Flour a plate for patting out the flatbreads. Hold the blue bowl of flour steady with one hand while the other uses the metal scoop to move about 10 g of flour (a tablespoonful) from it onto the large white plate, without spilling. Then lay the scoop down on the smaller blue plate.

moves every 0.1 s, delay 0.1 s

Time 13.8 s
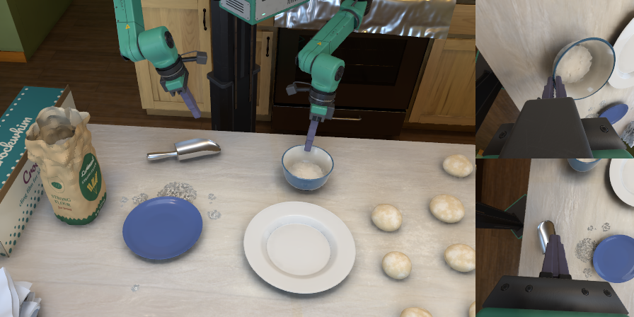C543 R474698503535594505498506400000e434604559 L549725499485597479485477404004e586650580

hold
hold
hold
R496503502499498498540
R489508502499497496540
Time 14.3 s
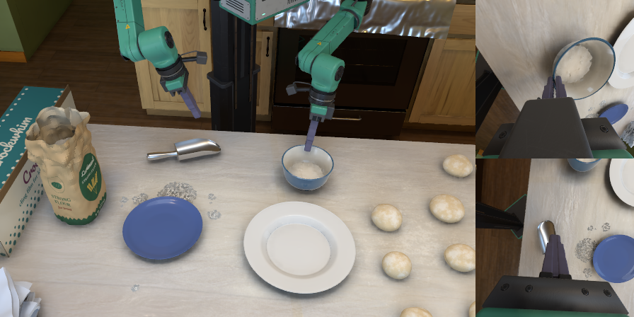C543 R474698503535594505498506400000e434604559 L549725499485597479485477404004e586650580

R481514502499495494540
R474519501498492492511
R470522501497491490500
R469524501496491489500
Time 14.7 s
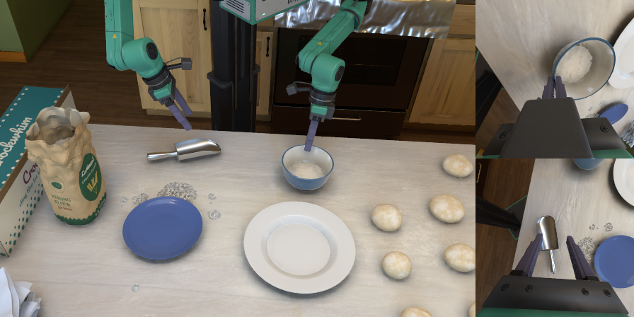C543 R466705503543590507507504400049e431610559 L549725500485597479485477404004e586650580

R469524502496491489500
R469523502496491489500
R470523501495492490500 L500499501
R472521501495493491500
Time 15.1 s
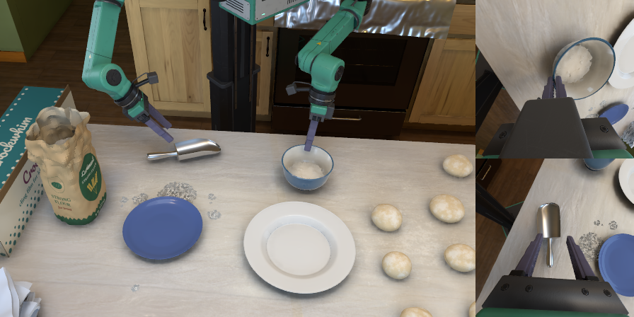C543 R452716503558581509521496402049e428623555 L549725500485597479485477404004e586650580

R479515502496494493500
R486510501497496496500
hold
R499500502
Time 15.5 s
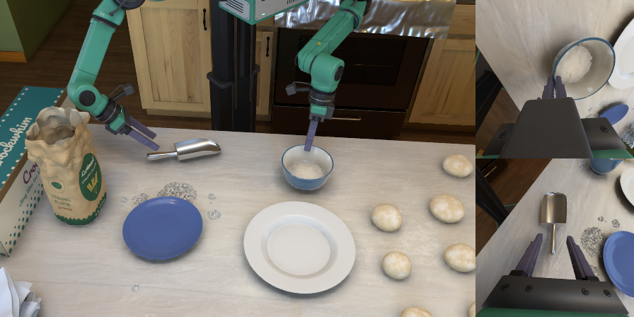C543 R442723502566574510529488405049e430633548 L549725500485597479485477404004e586650580

R500499502
hold
hold
Re499507503
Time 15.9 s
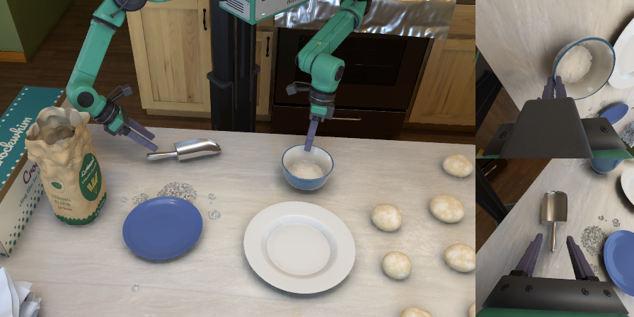C543 R442723502566575510529488405049e430633548 L549725500485597479485477404004e585650580

Re497512509
Re497514511
Re498515511
Re499516510
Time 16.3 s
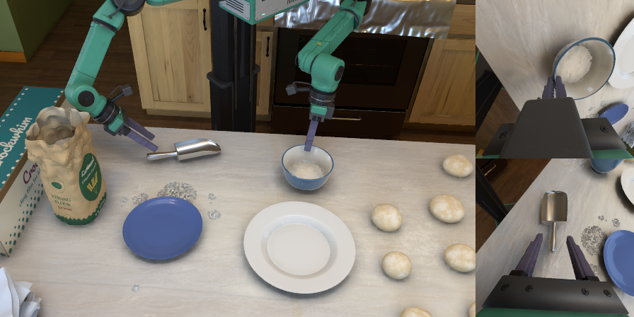C543 R442723502566575510529488405049e429637551 L549725500485597479485477404004e585650580

Re500517509
Re501519509
Re502519508
Re503519506
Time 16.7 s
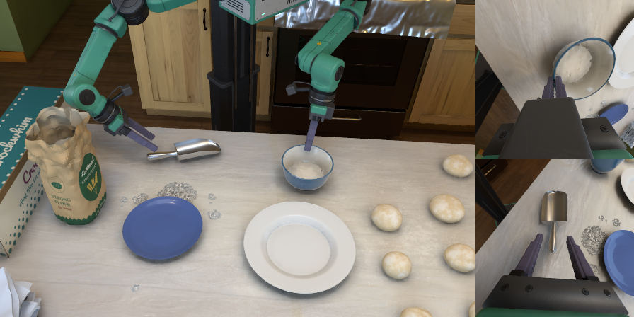C543 R442723502566575510528488405049e428645556 L549725500485597479485477404004e585650580

Re504518504
Re505519504
Re505518502
Re506517501
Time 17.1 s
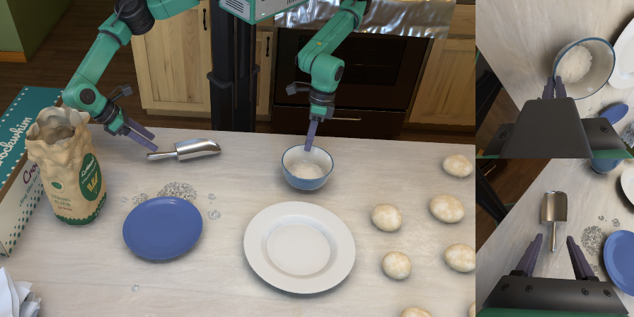C543 R442723502566575510528488405049e429653559 L549725500485597479485477404004e585650580

Re507518500
Re508518499
R501502502
R501507502e505508496
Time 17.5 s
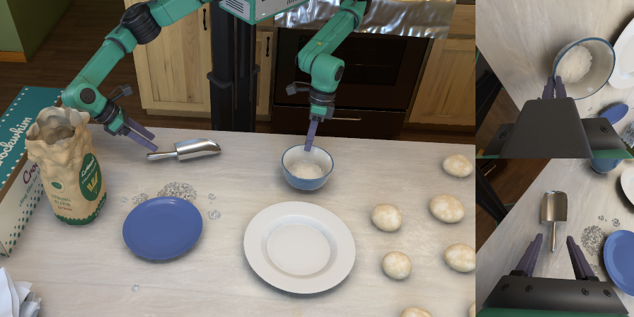C543 R442723502566575510528488405049e432661560 L549725500485597479485477404004e585650580

R502513501
R503519500
R502522500500499501500
R502520501
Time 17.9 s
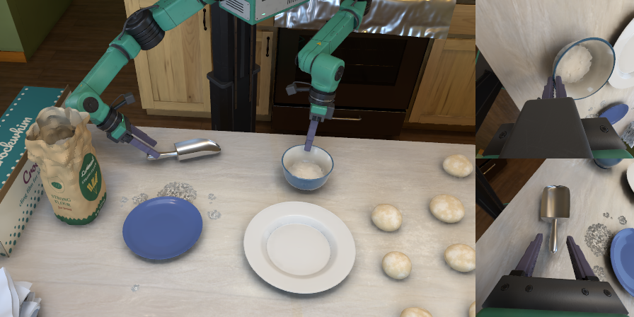C543 R443731502566575510529488405049e435664558 L549725500485597479485477404004e585650580

R502515501
R502510502
R501505502
hold
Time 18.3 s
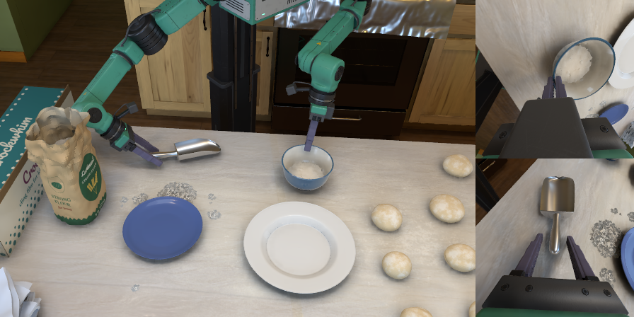C543 R443737502565575511529488405049e437667555 L549725500485597479485477404004e586650580

hold
hold
R500499501500500500460
R500499501500500500460
R501499502500500500460
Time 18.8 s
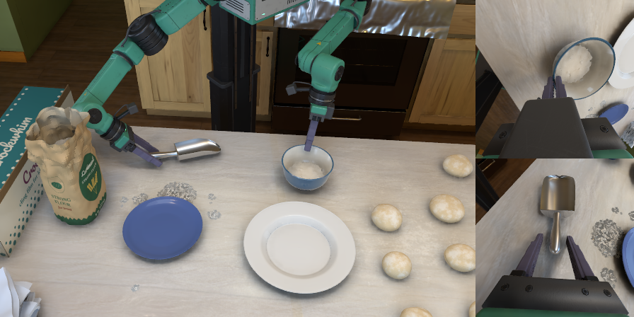C543 R443738502565575511529488405033e437667555 L549725500485597479485477404004e585650580

R501499502500500500479
hold
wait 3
R500497501
R500493501
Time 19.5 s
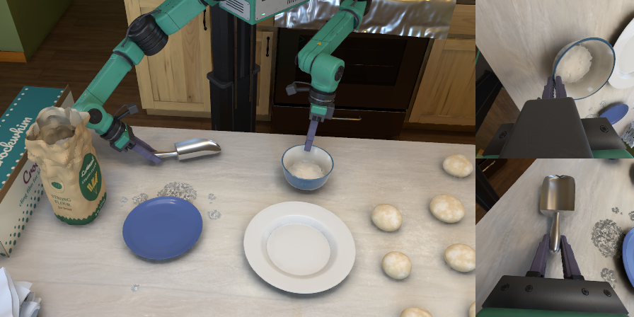C543 R443738502565575511529488405021e437667555 L549725500485597479485477404004e585650580

R501487502
R501481502
R501477502
R501476502
